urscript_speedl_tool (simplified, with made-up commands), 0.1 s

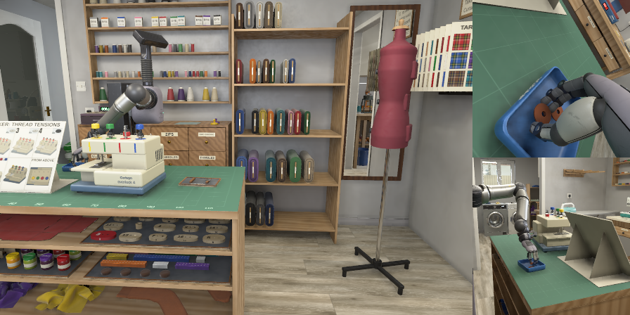R -780 369 1519, 0 100 0, -99 0 -14, 24, tips 13 21 105, 20 57 105, 5 57 105, -8 34 51. Base. Camera 388, 0 21 98, 100 0 0

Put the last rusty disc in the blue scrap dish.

speedl(in_tool([0.000, 0.000, 0.000, 0.00, 0.00, 0.00]), a=5)
rq_move(155)
set_thumb([0.002, -0.016, 0.000])
set_index([0.000, 0.014, 0.000])
set_middle([0.000, 0.023, 0.000])
set_ring([0.000, 0.000, 0.000])
set_base([0.000, 0.000, 0.00])
